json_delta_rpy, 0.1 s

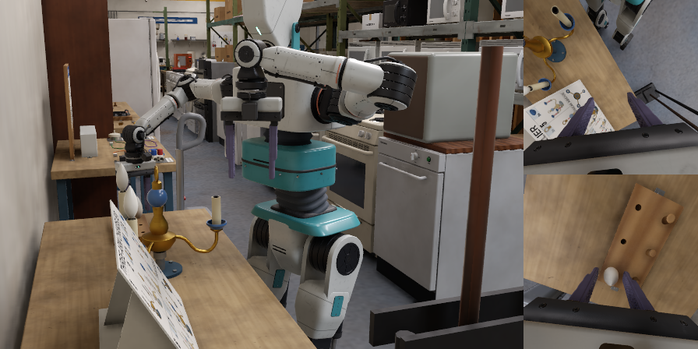R 284 -503 58, 0 0 -100, 99 -13 0, 58. L 380 260 329, 0 0 -100, -71 71 0, 78. Base. Camera 1129 1210 597, -62 -76 -22, -77 63 0

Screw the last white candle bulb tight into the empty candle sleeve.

{"right": {"position": {"x": 0.1, "y": 0.1, "z": -0.8}}}
